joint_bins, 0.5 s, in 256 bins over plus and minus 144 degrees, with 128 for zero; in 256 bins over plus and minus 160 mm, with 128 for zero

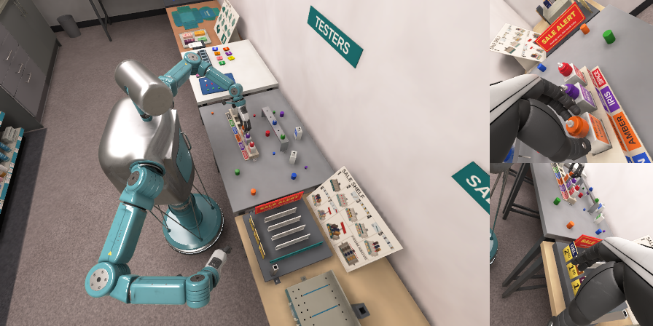R joints 124 116 -114 107 113 -80 -67, 280 -484 188, 0 0 -100, 51 86 0, 96, tips 15 -12 123, 21 106 124, 4 106 125. L joints 88 71 -105 102 110 -40 -47, 443 301 96, 0 1 -100, -45 90 1, 36, tips 14 -22 124, 24 -72 125, 6 -72 125. Torso joints 343. Base. Camera 380 -660 1114, 3 56 -83, 100 -9 -2

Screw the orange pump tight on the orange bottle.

128 128 128 128 128 128 128 255 128 128 128 128 128 128 128 128 128 127 131 127 141 81 130 196 95 128 128 128 128 128 128 128 128 128 128 128 128 128
